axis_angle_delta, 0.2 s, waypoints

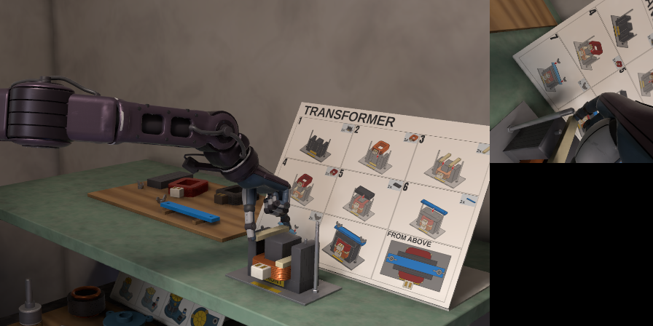R 563 -468 87, 6 -27 -96, 97 25 0, 53, tips 13 -5 104, 13 82 105, 5 38 52, -8 36 47, -18 35 43. Base. Camera -58 -1426 454, 50 84 -22, 86 -51 1

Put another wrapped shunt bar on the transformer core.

position: 0.0 0.0 -0.6; rotation: 0.93 -0.36 0.02 0.1; gripper: 3.7; thumb: 0.0 1.7 0.2; index: 0.0 -1.7 0.1; middle: 0.0 0.0 0.0; ring: 0.0 -0.1 0.1; little: 0.0 0.0 0.0
base: 0.0 0.0 0.0
